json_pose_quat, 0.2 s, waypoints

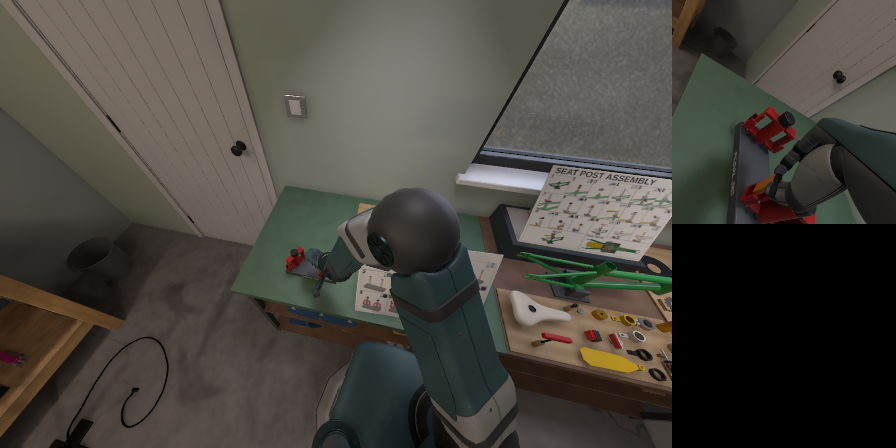R 319 423 125, 14 1 -99, 40 91 7, 2, tips 16 34 124, 16 58 125, 7 45 62. Base. Head 25 52. Camera 8 205 858, 56 26 -79, 42 -91 0
{"arm": {"position": [0.319, 0.423, 0.125], "rotation": [0.068, 0.208, 0.976, 0.019], "gripper": 0.002, "thumb": [0.016, 0.034, 0.124], "index": [0.016, 0.058, 0.125], "middle": [0.007, 0.045, 0.062]}, "base": [0.000, 0.000, 0.000], "head": [0.436, 0.908]}

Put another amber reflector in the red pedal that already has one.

{"arm": {"position": [0.320, 0.423, 0.122], "rotation": [0.067, 0.206, 0.976, 0.018], "gripper": 0.000, "thumb": [0.017, 0.044, 0.121], "index": [0.018, 0.048, 0.122]}}
